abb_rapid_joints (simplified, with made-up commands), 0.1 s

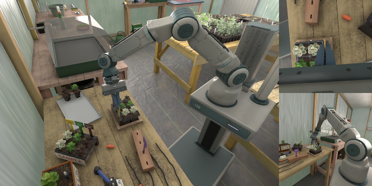R joints 30 46 -17 81 38 72 46, 545 -292 131, 13 43 -89, 96 -29 0, 1. Torso joints 532. Camera 861 200 682, -53 -57 -63, -74 67 1
MoveAbsJ [29.9,45.8,-16.7,81.5,37.8,71.7,45.9], v10, fine, tool0;
g_MoveTo 1.2;
Set_torso [532.3];

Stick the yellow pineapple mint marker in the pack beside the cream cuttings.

MoveAbsJ [30.0,46.0,-16.6,81.5,37.9,71.6,45.8], v20, fine, tool0;
g_MoveTo 0.2;
